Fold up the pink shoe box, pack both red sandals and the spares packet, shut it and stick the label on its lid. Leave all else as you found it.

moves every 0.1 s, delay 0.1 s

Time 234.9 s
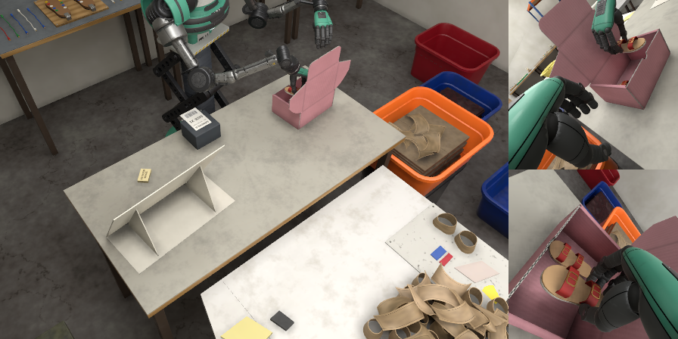C549 R556807614506598481573509568028t515526624i521569626m504569625r488563621l473564609e459781602 L580795684503594466494534594053t515487624i521420626m504420625r488419621l473418609e514800748

R499540500
R499537500
R500534500
R500527500t501512497i500491498m500494498
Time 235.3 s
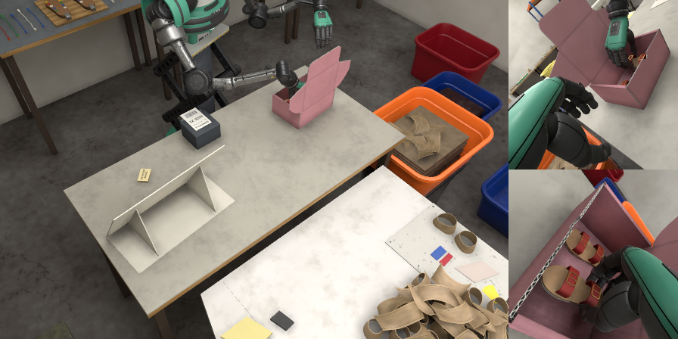C549 R556823614505598482573509568028t515525624i521569626m504569625r488563621l473564609e455785603 L580795684503594466494534594053t515487624i521420626m504420625r488419621l473418609e514800748

R500518500t501513497i500490498
R499508500i500491498
R499504500t501514497i500490498
R499504500t501517496m501497499
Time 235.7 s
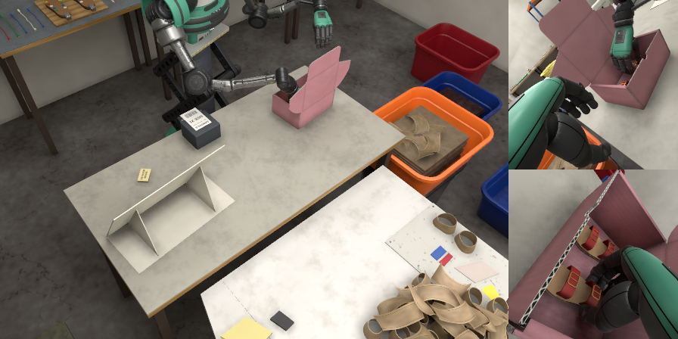C549 R556829614506598482573508568027t515525624i521569625m503566624r488563621l473564609e454786605 L580794684503594466494534594053t515487624i521420626m504420625r488419621l473418609e514800748

Rt502519495i499488497
Rt501515496i499491498
Rt501505499i500497500m500499500
Rt500499500i500501500m500501500r500501500l500501500
Rt500498500i500502500m500501500r500502500l500502500
